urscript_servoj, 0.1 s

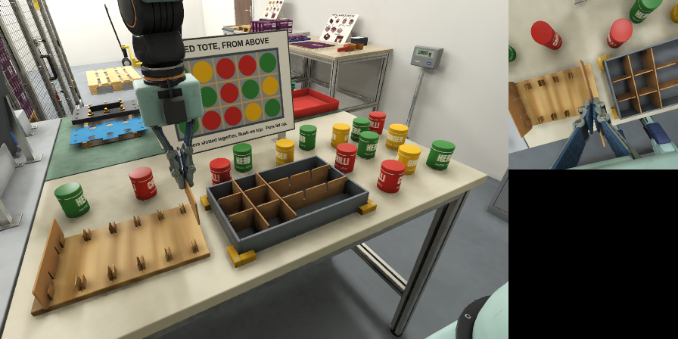R joints -25 32 -2 97 1 50 21, 501 204 145, 1 1 -100, 3 -100 -1, 2. Torso joints 375. Base. Camera 36 242 436, 79 -31 -53, -38 -92 -4
servoj([-0.4346, 0.5512, -0.0350, 1.7006, 0.0260, 0.8808, 0.3631])
rq_move(252)
set_torso([0.375])
set_base([0.000, 0.000, 0.0000])

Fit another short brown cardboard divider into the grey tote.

servoj([-0.3401, 0.5078, -0.0432, 1.7783, 0.0279, 0.8479, 0.2551])
rq_move(255)
